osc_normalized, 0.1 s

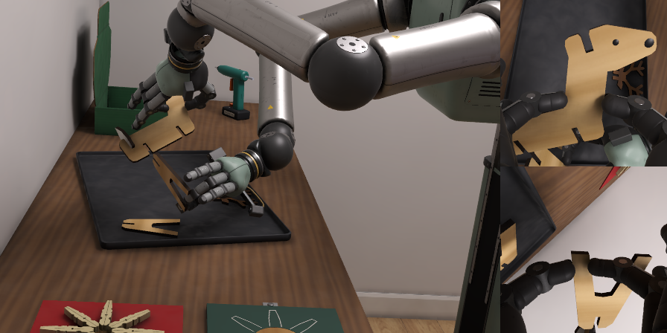R 583 126 80, 75 60 -28, -31 69 66, 10, tips 0 -17 129, 23 78 145, 0 11 132, -23 78 145. L 605 9 224, 7 -66 -75, -96 -24 11, 29, tips 0 25 130, 23 -79 145, 0 -22 131, -23 -79 145. Base. Camera 598 1364 554, -10 -95 -30, -99 8 8

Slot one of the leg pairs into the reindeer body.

[0.000, -0.003, -0.001, 0.000, 0.000, 0.000, 1.00, 0.000, 0.000, 0.000, 0.000, 0.000, 0.000, 0.000, 0.000, 0.000, 0.000, 0.000, 0.000, 0.000, 0.000, 0.000, 0.000, 0.000, 0.000, 0.77, 0.000, 0.000, 0.000, 0.000, 0.000, 0.000, 0.000, 0.000, 0.000, 0.000, 0.000, 0.000, 0.000, 0.000, 0.000]
